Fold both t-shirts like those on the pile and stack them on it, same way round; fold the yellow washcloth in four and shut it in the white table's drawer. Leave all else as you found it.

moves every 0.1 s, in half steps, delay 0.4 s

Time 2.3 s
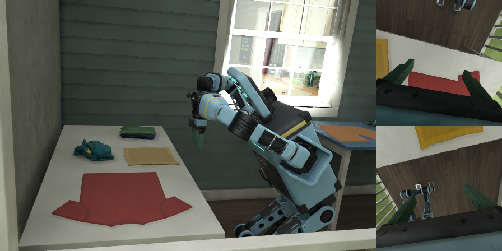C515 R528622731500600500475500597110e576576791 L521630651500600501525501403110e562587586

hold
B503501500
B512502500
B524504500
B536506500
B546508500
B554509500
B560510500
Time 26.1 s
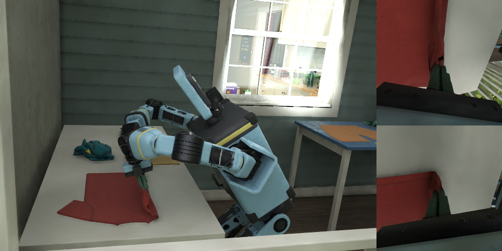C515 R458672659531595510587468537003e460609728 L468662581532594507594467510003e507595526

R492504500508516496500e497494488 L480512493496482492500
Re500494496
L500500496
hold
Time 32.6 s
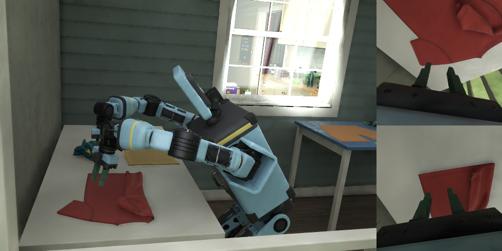C515 R408652650500600500597500525037e457600710 L422650564474596493571514431037e505594530

R484524499 L464522498490536509500
R484524499 L464524498490536507500
R484522499 L464524498492536506500
R484522499500500500497 L464524498492534508500
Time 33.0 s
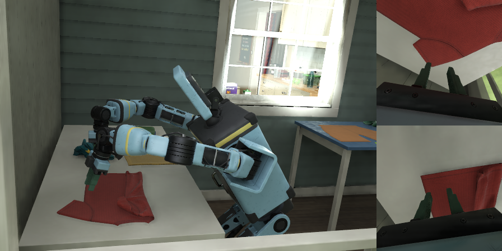C515 R405657650500600500597500525034e456603708 L415654564467594495549512414036e502599531

R486522499 L464522498490534509500e489518511
R486524499 L464522498490536507500
R486526499 L466526500490536507500
R488530499 L466530500490536509497
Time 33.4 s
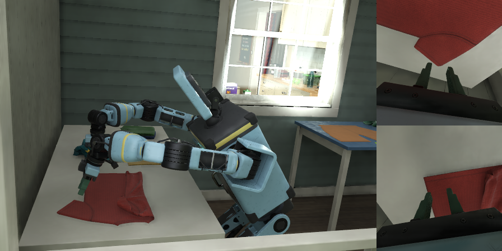C515 R401662650500600500597500525033e455606706 L407660563461592498523508403034e499604533

R488532499 L468536500494532508497
R490536501 L470542502500530508500
R494540500 L470548506502528508500
R496540498e498514494 L474548505500526506500
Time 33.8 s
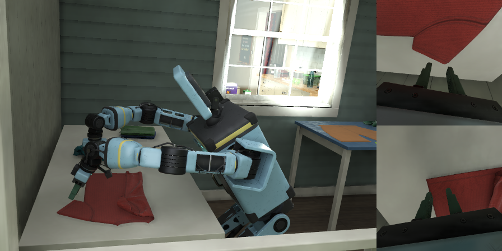C515 R399667649500600500597500525031e454609703 L399665563456590503497502400034e496610535

R498532500 L484536505500516504500
R498520500 L494520500
R500514500 L500512500
R500514500 L500514500
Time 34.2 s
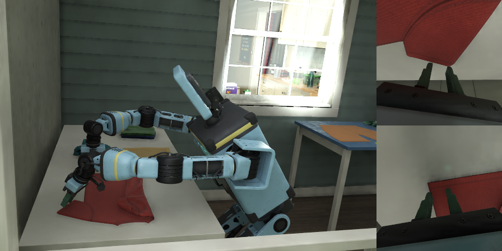C515 R397675649500600500597500525031e453614702 L392674564453587513475500403031e494619538

R500508500500500500497 L500510500
hold
R500508498
hold
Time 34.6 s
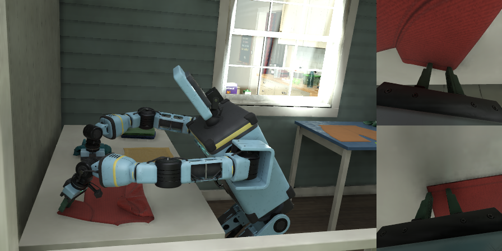C515 R396680649500600500597500525031e453616701 L391679564452586515470500404031e493623540

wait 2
R500506500500500500495 L500506500500500498495
R502506500500500500490 L500506500500500498490
R504506500
R504506502500500500496 L500506500500500500494
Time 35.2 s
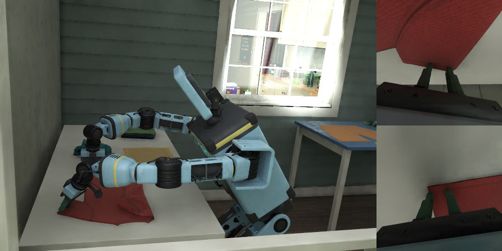C515 R397680649500600500597500525028e453616701 L391679564452586515471500404031e493624539

R504506502
R504506502500500500495 L500506500500500498494
R506504502
R504506502500500500497 L500506500498500498497
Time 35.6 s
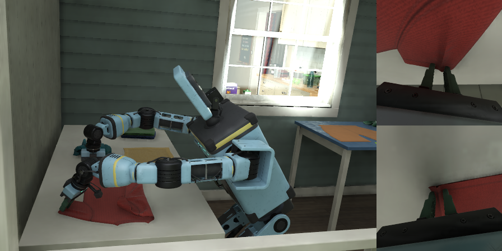C515 R397680649500600500597500525014e453616702 L391679564452586515470500404016e493624540

R504506502
R504504502
R506504502
R506506502
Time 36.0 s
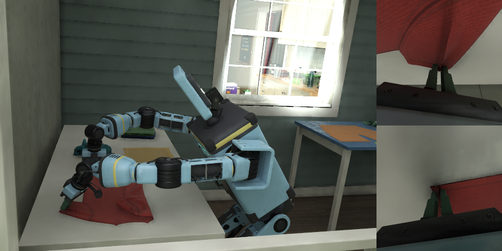C515 R398680649499600500597501525005e453615703 L391679565452586515470500404005e493624540

R504506502500500500490
hold
hold
hold
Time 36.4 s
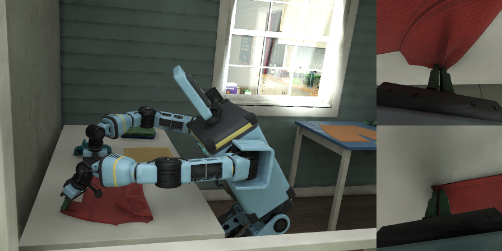C515 R399680650499600500597501525004e453615704 L391679565452587515470500404005e493623540

R500504502 L502504500
R502500502500500502500 L510492503500496500500e507480488
R506496502498500506500 L522478507500492502500
R508492504498500508500 L531466508500488504500
R508490504499500510500 L533464508500488506495
R508488502497500510500 L535462510500488506500
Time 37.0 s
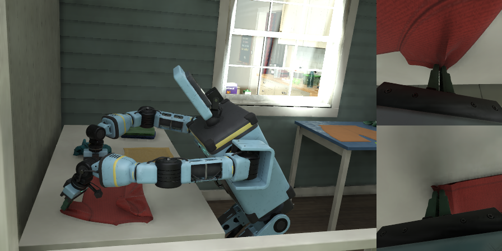C515 R399680650499600500597501525004e453615705 L391678565452587515470500405004e493623540

R508486502497500512500 L537460510500486504500
R510486503497500512500 L541460512498484504500
R510488503497500512500 L543462514498484506500e525454481
R510488503497500514500 L543464514500484506500
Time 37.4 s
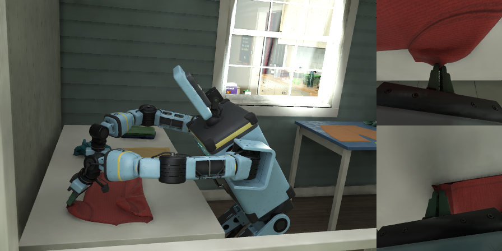C515 R401678650493600499597507525004e454613709 L397673566449585511477499403003e497616533

R510490501497500514500e509480524 L545468513500482506500
R512492501497500514500e509482524 L547474513500482506500
R512490501495500514500 L547478513500482506500
R512492503495500514500 L547486515500482506500
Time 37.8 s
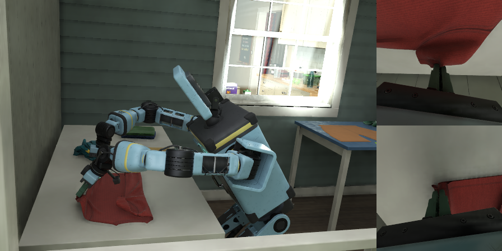C515 R403676651485599496596516525004e456610715 L406664569444583505488498401003e502607527

R512496503497500514500 L549494515498480506500
R510498503497500514500 L549500515498480506500
R510500503497500514500 L547506515500482506500e504488502
R510502503495500514500 L547514513500482506500e502492502
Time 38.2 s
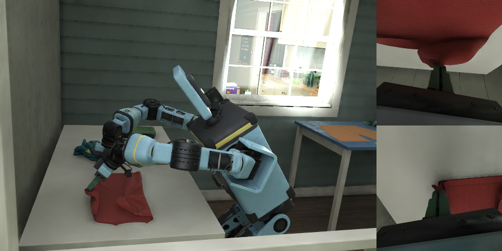C515 R405673651474596493593527524004e458607721 L416658571440580497501498400003e507600524

R512504501495500514500 L545520515500482506500e496498504
R512504501497500514500 L545526515500484506500e492504506
R510504501497500514500 L543528514500484506500
R510506503497500512500 L541530512500484506500
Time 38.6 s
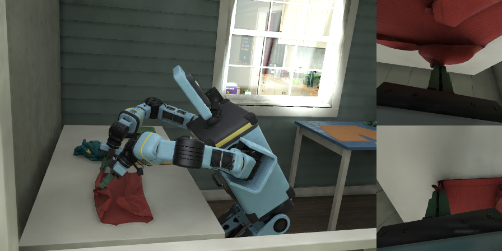C515 R408673652464593491590537524004e459606726 L426658575437577488515498401003e509598523

R508506504497500512500 L537530512498484504500
R508508502497500510500 L535532510498486504500
R508508502497500510500 L533530510500488504500
R508506502499500510500e501518510 L531528508500488504500e485508515
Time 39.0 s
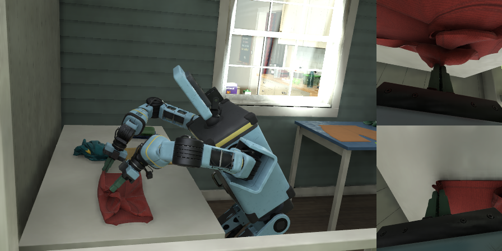C515 R410674652454588488585547522004e461607729 L436663577436574481527499404003e508598524

R506504502498500508500e501520510 L527524508500490504500
Re500514506 L516514507500494502500
R502500500 L506506502
hold
